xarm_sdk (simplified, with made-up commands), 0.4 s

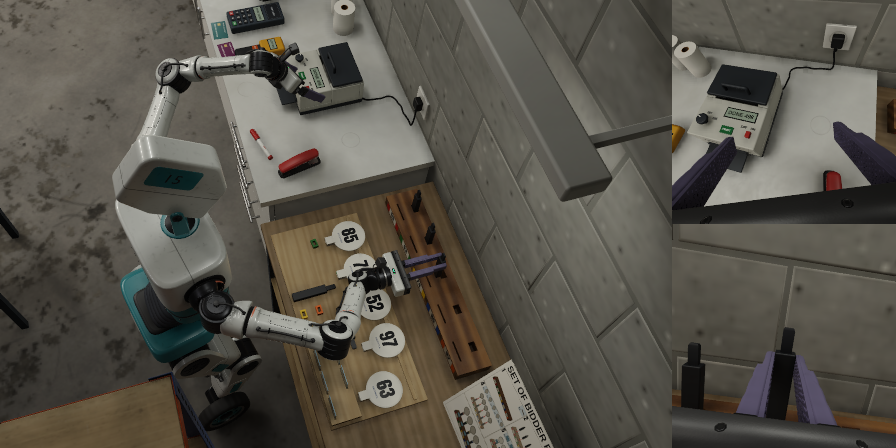R 719 -349 151, 97 -23 0, -23 -97 0, 25. L 619 292 360, 61 9 -79, 14 -99 0, 128. Base. Camera -86 -936 2058, 27 39 -88, 86 -51 4
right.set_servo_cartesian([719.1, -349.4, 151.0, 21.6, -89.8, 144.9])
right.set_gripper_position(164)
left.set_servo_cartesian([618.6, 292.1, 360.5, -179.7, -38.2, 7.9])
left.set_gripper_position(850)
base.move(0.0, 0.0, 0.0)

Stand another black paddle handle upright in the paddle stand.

right.set_servo_cartesian([739.4, -354.3, 138.9, 166.2, -89.8, 0.2])
right.set_gripper_position(0)
left.set_servo_cartesian([618.5, 292.2, 361.2, -179.8, -38.2, 7.9])
base.move(0.0, -0.1, 0.0)
